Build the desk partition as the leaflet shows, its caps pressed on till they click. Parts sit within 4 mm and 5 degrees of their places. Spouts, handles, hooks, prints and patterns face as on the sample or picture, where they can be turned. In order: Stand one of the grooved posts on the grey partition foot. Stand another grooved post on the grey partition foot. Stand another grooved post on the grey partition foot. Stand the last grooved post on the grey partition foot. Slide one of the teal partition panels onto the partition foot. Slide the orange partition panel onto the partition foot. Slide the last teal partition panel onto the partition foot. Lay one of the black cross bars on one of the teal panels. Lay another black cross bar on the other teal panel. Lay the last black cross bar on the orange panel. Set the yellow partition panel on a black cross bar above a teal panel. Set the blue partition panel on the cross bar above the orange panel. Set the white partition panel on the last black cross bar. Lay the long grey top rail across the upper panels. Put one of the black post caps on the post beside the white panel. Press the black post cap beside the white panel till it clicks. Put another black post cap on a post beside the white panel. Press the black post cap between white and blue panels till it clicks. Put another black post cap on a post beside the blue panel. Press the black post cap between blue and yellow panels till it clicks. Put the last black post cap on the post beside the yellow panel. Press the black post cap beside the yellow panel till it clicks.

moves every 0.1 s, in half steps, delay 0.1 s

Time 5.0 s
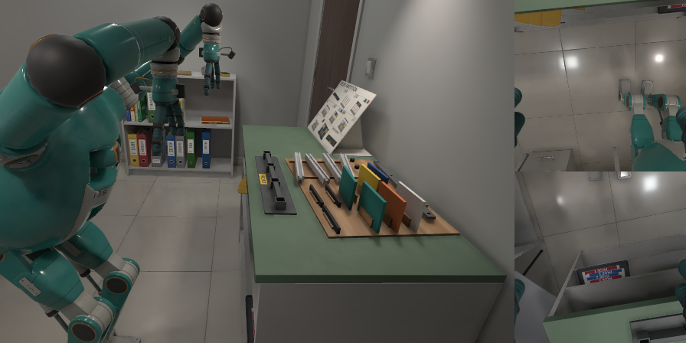C525 R450564432501600501507499600126t500425646i512574647m488574647e437519359 L462550534500600499493499400126t500575645i512426647m488426647e417526583

hold
R500494500e506506500 L500494500
R497480500e514508503 L497480500e500486500
R497464500500500497500e517500506 L497462500500500497500e497470500
R499450501e511488509 L497450500e496456498
R499440501499500499500e508480512 L497440500500500497500e490446495
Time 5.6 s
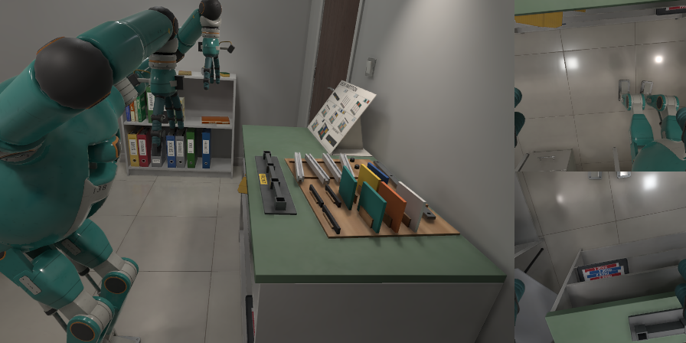C525 R449558432502600501507499600126t500425646i512574647m488574647e439520360 L462544534501600499493499400126t500575645i512426647m488426647e417523583

R499450499499500499500e500476508 L497448500e492452497
R499458499e493472504 L497456500e493458498
R497462500e490470504 L497462500e493460498
R499462501e488470505 L497462500e493460498
R500460500e486470505 L500458500e493456495
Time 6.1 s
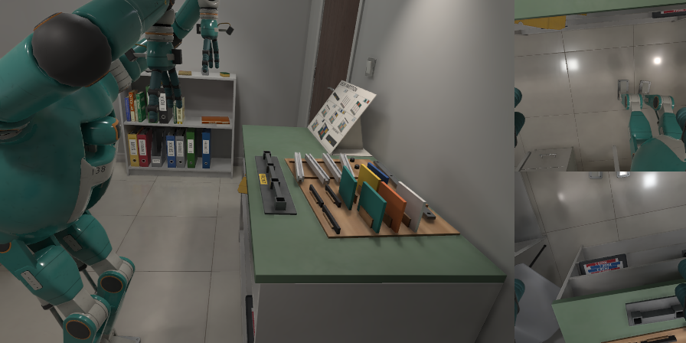C525 R449545432503600500507499600126t500425646i512574647m488574647e438513362 L461531534502600499493499400126t500575645i512426647m488426647e415510581

R500460500e481470506 L503460500e492456494
R501468499e479476506 L503468500e493464493
R506484500500500503500e479486506 L506484500500500503500e493470493
R508500500501500504500e491508505 L510500499501500504500
R506510500e503518503 L510510499
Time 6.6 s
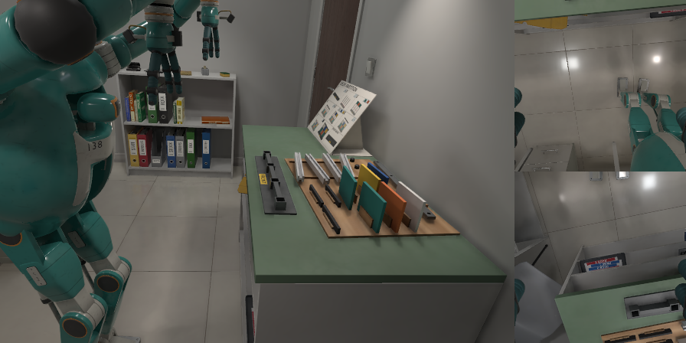C525 R449537432502600500507499600126t500425646i512574647m488574647e433506364 L461522534501600499493499400126t500575645i512426647m488426647e413499580

hold
L500494500499500499500
hold
R497496500t500502500i500498500m500498500 Lt500497500i500503500m500503500
R497498494500504500500t500511500i500489500m500489500 L501502504500496500500t500489500i500511500m500511500
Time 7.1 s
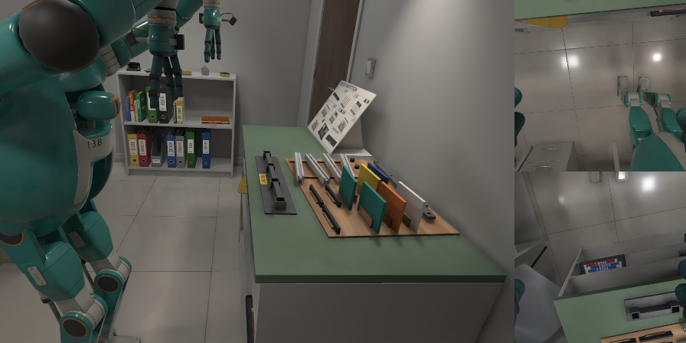C525 R450538432501600501507499600126t500425646i512574647m488574647e434508364 L462524534499600499493499400126t500575645i512426647m488426647e414499579

R493500487500512500500t500512500i500488500m500488500e486486485 L505510509497488500500t500488500i500512500m500512500
R487500477500520500500t500510499i500489499m500489499e474474472 L511520517494478500500t500490500i500511500m500511500
R480498470500528500500t500507499i500490499m500490499e465466462 L515526525493472498500t500492500i500511500m500511500
R476500462500534500500t500506500i500489500m500489500e461470457 L517532528492466500500t500494500i500511500m500511500
R476500459500536500500t500506500i500488500m500488500e460476460 L520534528490464498500t500494500i500511500m500511500
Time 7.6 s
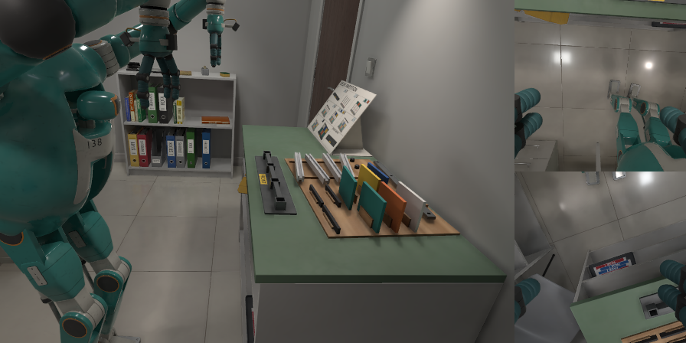C525 R446539427501600501524499597099t500440645i512557646m488557646e429504358 L465529538500600495511495401099t500560646i512443647m488443647e411501581

R478500458500538500500t500506500i500487500m500487500 L522534529490464498500t500494500i500511500m500511500
R476500459500538500500t500508500i500488500m500488500 L522534529490464501500t500493500i500511500m500511500
R476502459500536500500t500508500i500488500m500488500 L522536529490464501500t500492500i500511500m500511500
R476500459499536501500t500509500i500488500m500488500 L522536529490464501500t500492500i500512500m500512500
R476500459499538501500t500509500i500488500m500488500 L520534528490464501500t500491500i500512500m500512500
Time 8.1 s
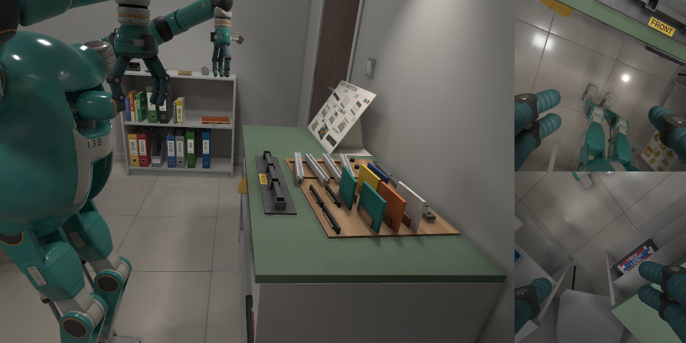C525 R440539416501600501555499583071t500451646i512539647m488539647e419500347 L471539546502599486543487411073t500550646i512460647m488460647e407504585

R476502459500538500500t500509500i500495500m500495500 L520534528490464504500t500491500i500512500m500512500
R476502459500536500500t500509500i500495500m500495500 L522534529490464504500t500491500i500511500m500511500
R478500458500536500500t500512500 L522536529490464504500t500489500i500506500m500506500
R477500461500534500500t500505500i500499500m500499500 L520536530488464505500t500488500i500504500m500504500
R479502465499532501500t500511498i500490498m500490498 L520534530488464505500t500488500
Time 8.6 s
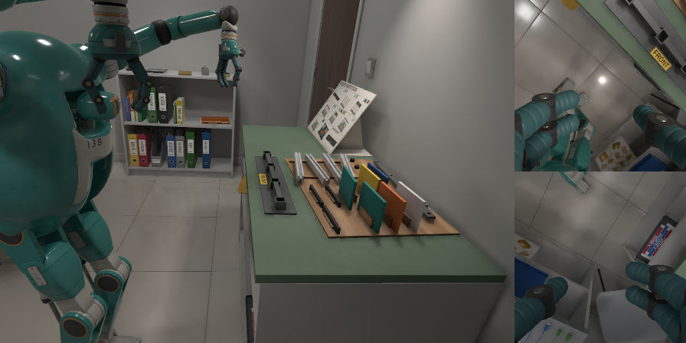C525 R434539404501600500581499559047t500465646i512529647m488529647e407500338 L477549554504597478571481432044t500535646i512475647m488475647e404507588

R484502474499526501500t500505500i500499500m500499500 L522534529490466507500t500494498i500506498m500506498
R489500480500518500500t500510498i500493499m500493499 L522536529490466507500t500497500i500501500m500501500
R495500488500510500500t500500501i500503501m500503501 L522538529488466508500t500498500i500499500m500499500
L520536528488464508500
L523536528488464508500
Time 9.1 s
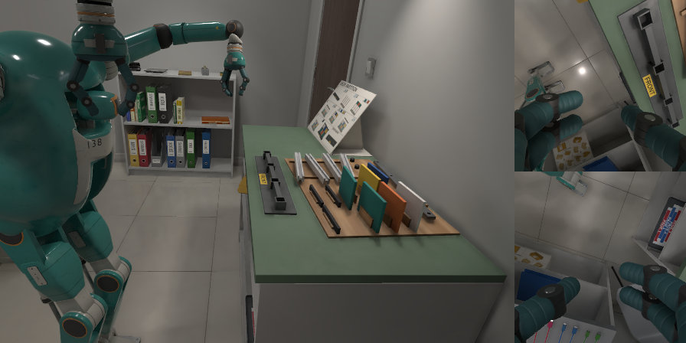C525 R431540399501600500590499544034t500473645i512525646m488525646e400500333 L482558562506595469590481461032t500526646i512477647m488477647e405511588

Ri500502500m500502500 L522536529490466510500
L522536529488466511500
L520534528488466511500
L522534529488466511500
L522536529488466511500
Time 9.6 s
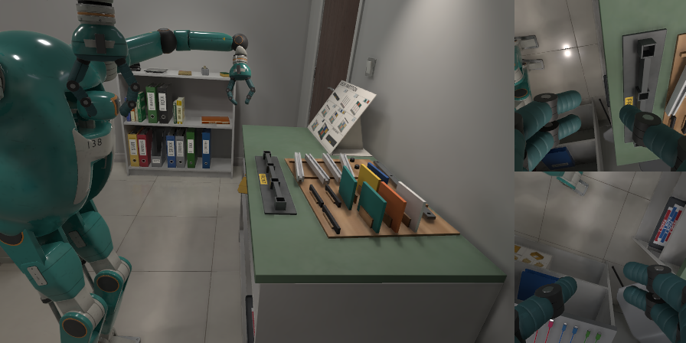C525 R431540399501600500590499544039t500471646i512528647m488528647e400500333 L488568569508592462599488494032t500525646i512476647m488476647e408515588

L520536528488468511500
L519532526488472511500
L516526520491476508500
L511518515494484505500
L504508507497492503500
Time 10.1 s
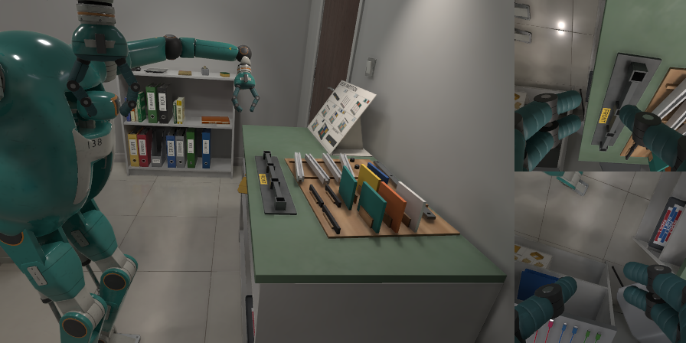C525 R431540399501600500590499544039t500471646i512528647m488528647e400500333 L493576576511589455598499521032t500525646i512476647m488476647e414520586

hold
hold
hold
B504502497
B513506490
B525511481
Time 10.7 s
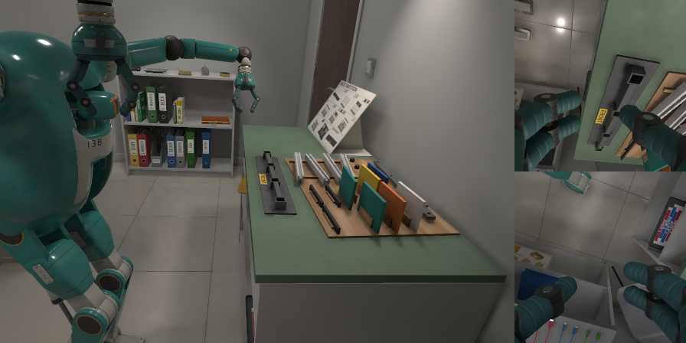C525 R431540399501600500590499544039t500471646i512528647m488528647e400500333 L494577576511588455597499523032t500525646i512476647m488476647e415521586

B536516473
L510506502500500503500 B546520466
B553523460
B557525457
B559526455
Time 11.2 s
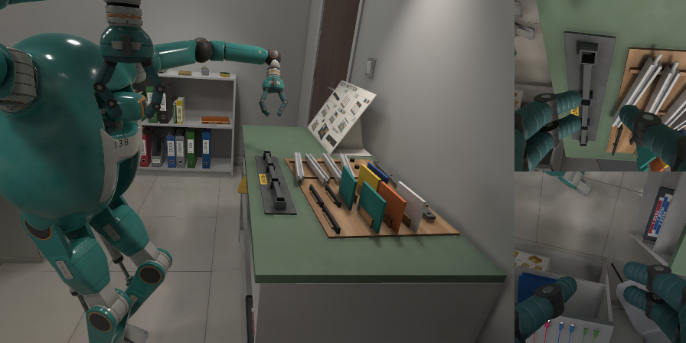C525 R445540399501600500594499534039t500471646i512528647m488528647e407500336 L527577568506588454599500512032t500525646i512476647m488476647e450521586

B559525455
B557524456
B552522460
B546520465
B538517472
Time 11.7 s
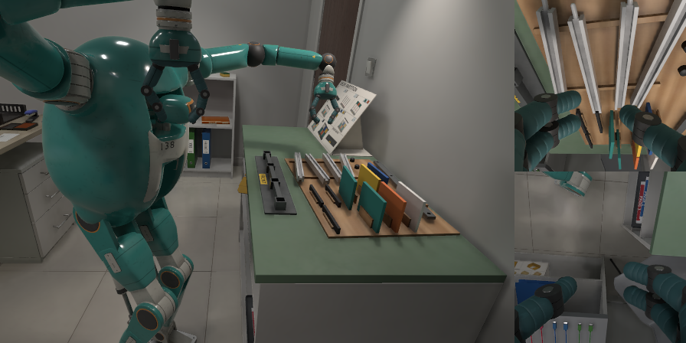C525 R467540395501600500598499518039t500471646i512528647m488528647e419500340 L575577549498588453600500496032t500525646i512476647m488476647e501521579

B527512480
B516507487
hold
hold
hold
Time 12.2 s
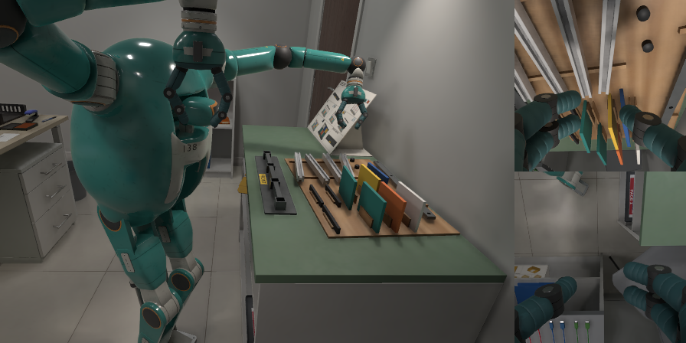C525 R476540393500600500599500511039t500471646i512528647m488528647e424500341 L595577539494588454599501489032t500525646i512476647m488476647e523521574

hold
hold
hold
hold
hold
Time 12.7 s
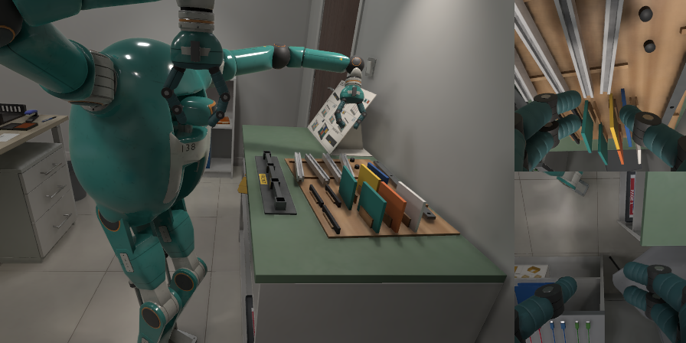C525 R475540393501600500599499511039t500471646i512528647m488528647e424500341 L594577539495588454599500489032t500525646i512476647m488476647e522521574

hold
hold
L503514500
L503528500
L507550499
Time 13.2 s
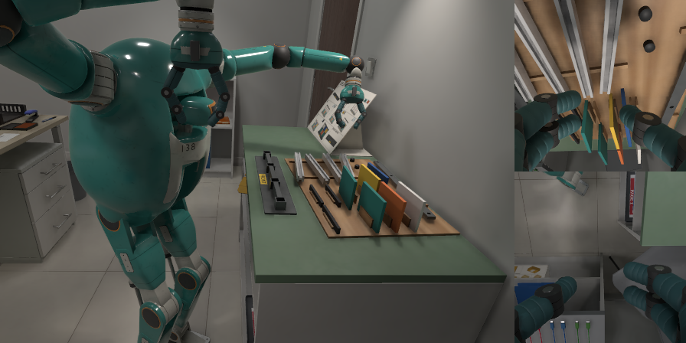C525 R475540393501600500599499511039t500471646i512528647m488528647e424500341 L594578539495588454599500489032t500525646i512476647m488476647e522522574

L511566500
L511580500
L513584499499502499500
L511580500
L508570500
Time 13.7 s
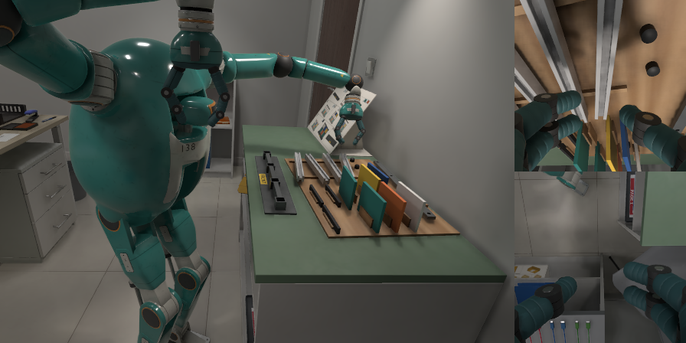C525 R475540393501600500599499511039t500471646i512528647m488528647e424500341 L596596539494588453599500488032t500525646i512476647m488476647e526530571

L506550500500500500500
L503534500
L500518500
hold
hold
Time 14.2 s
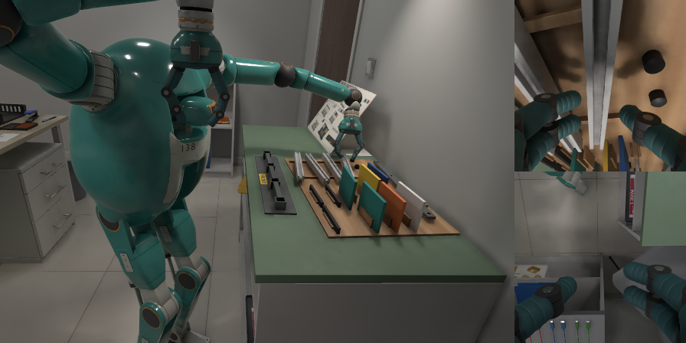C525 R475540393501600500599499511039t500471646i512528647m488528647e424500341 L597609540494588453599500488032t500525646i512476647m488476647e528538567

hold
L500510500
L499520499
L499526499
L499524499
L500522500
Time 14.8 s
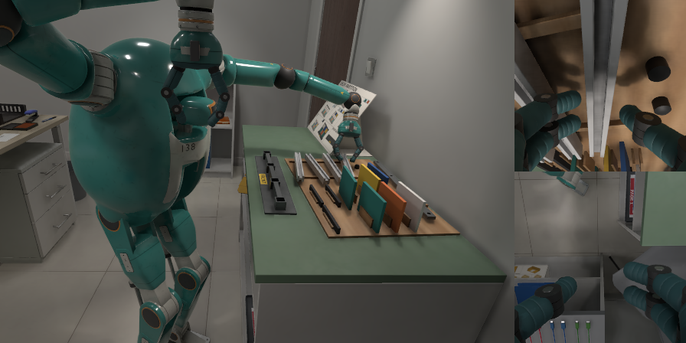C525 R475540393501600500599499511039t500471646i512528647m488528647e424500341 L597612539494588453599500488032t500525646i512476647m488476647e528540566

L500518500t500495500i500504500m500504500
L500514500i500505500m500505500
Lt500494500i500505500m500505500
Lt500494500i500505500m500505500
L500500500t500494500i500505500m500505500
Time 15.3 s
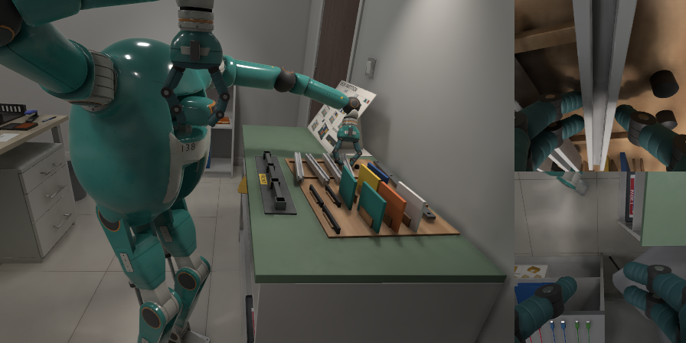C525 R475540393501600500599499511039t500471646i512528647m488528647e424500341 L597616539494588453599500488024t500520646i512480647m488480647e529542565

Lt500499500i500501500m500501500
Lt500487494i500510496m500509496
Lt500475487i500519492m500519492
Lt500467481i500526488m500526488
L500496500t500469482m500525489
L500480500
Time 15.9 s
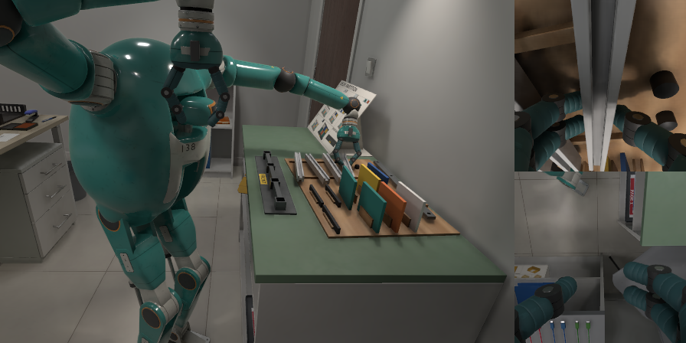C525 R475540393501600500599499511039t500471646i512528647m488528647e424500341 L597616539494588453599500488017t500516645i512482646m488482646e529542565

L500458500i500526488m500526488
L500430500500500500500
L499408501
L494396503503500500500
L487398507508498500500
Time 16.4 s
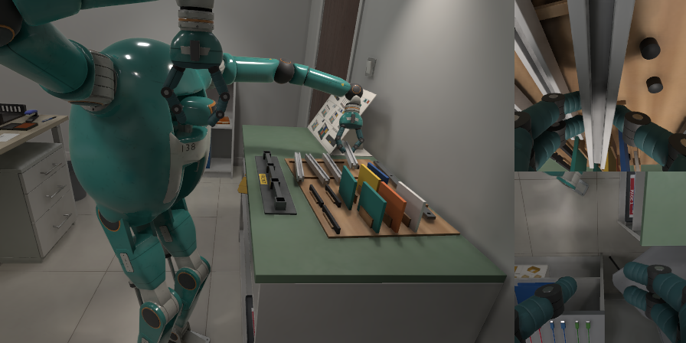C525 R475540393501600500599499511039t500471646i512528647m488528647e424500341 L597600539494588454599500488017t500516645i512482646m488482646e527534569

L473426515521498499500
L458462520531498498500
L450478519537498499500
L446480518537496499500
L441480513537496499500
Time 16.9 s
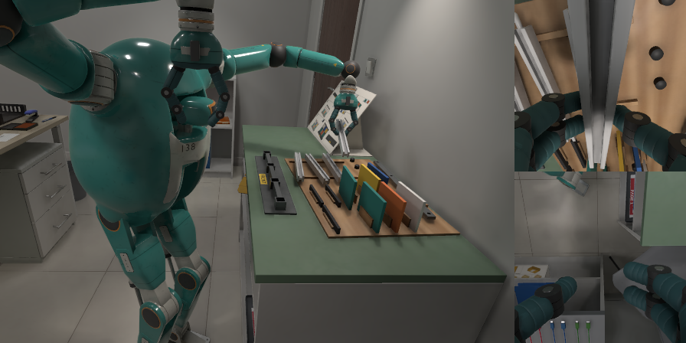C525 R475540393501600500599499511039t500471646i512528647m488528647e424500341 L587586544496597477600501490017t500516645i512482646m488482646e519520577

L439480510538496500500
L437478509538496500500
L436476508537496501500
L435478506535496500500
L433478505535496500500e490482504
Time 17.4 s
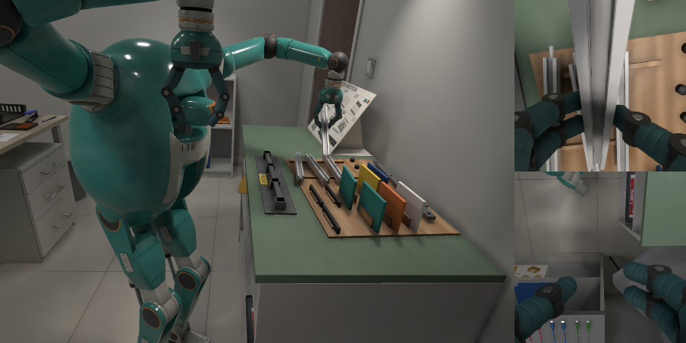C525 R475540393501600500599499511039t500471646i512528647m488528647e424500341 L570580547497599512600503495017t500516645i512482646m488482646e512513583

L433480505537494501500
L433480505538494500500
L430486504538496500500
L430484504538496500500
L430486504537496501500
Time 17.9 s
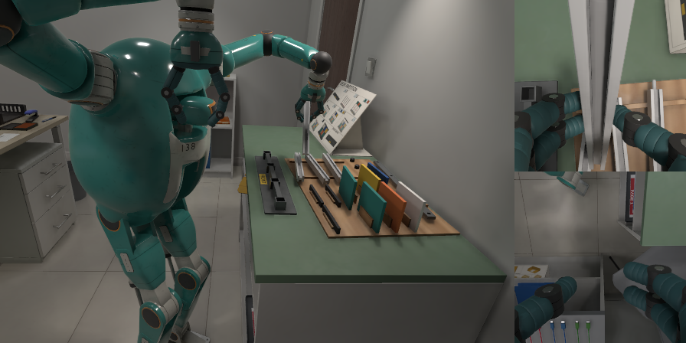C525 R475540393501600500599499511039t500471646i512528647m488528647e424500341 L552575549497589545600503500017t500516645i512482646m488482646e510510583

L430490504535496500500
L439494505533496500500e518492481
L450496505528496501500e516474477
L453494505525498501500e515462469
L443496506530498500500e521456456
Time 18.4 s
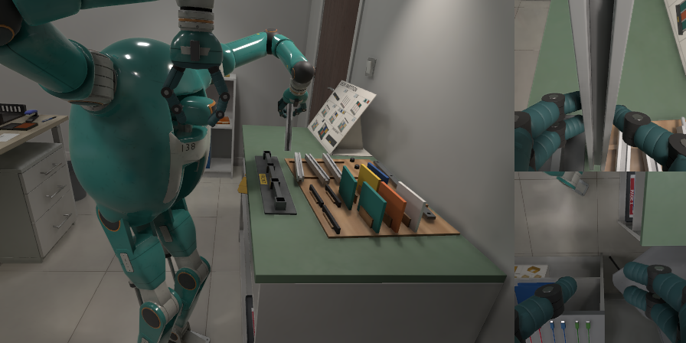C525 R475540393501600500599499511039t500471646i512528647m488528647e424500341 L535572551496572570600502504017t500516645i512482646m488482646e514508579

L436498508534496498500e529458443
L436502508535496500500e536472439
L445506508530496500500e535490443
L464520506520498501500e531506457
L484526504508498500500e521510472
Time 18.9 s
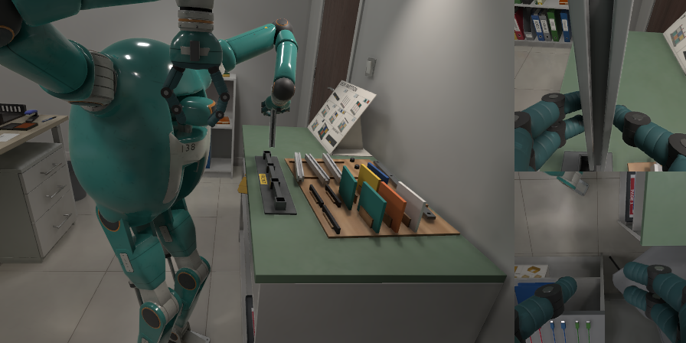C525 R475540393501600500599499511039t500471646i512528647m488528647e424500341 L520573554495549587600500506017t500516645i512482646m488482646e522500565

L493520501e510508488
L497508500500500500500
hold
hold
L500502497499498501500t500471484
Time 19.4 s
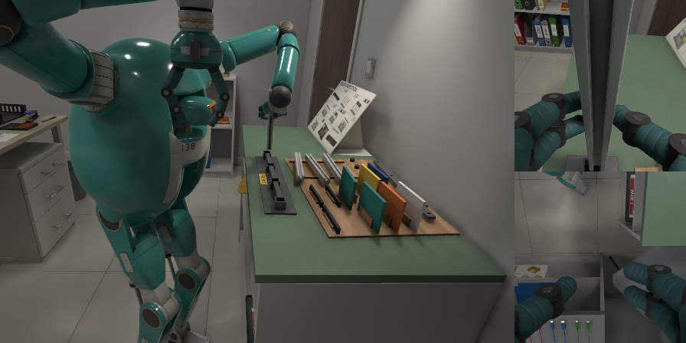C525 R475540393501600500599499511039t500471646i512528647m488528647e424500341 L518576554494547588600500507017t500516645i512482646m488482646e525502561

L499504496498496504500
L496506496500496506500
L496506496498496504500
hold
hold
